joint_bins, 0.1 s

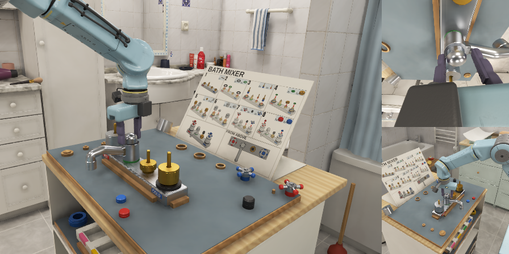R joints -28 33 -25 93 -2 67 56, 583 105 915, 0 0 -100, -97 -24 0, 45. Torso joints 421. Base. Camera 188 -541 1179, 64 70 -30, 75 -66 4

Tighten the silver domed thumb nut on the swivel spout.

134 125 140 130 121 125 94 161 128 128 128 128
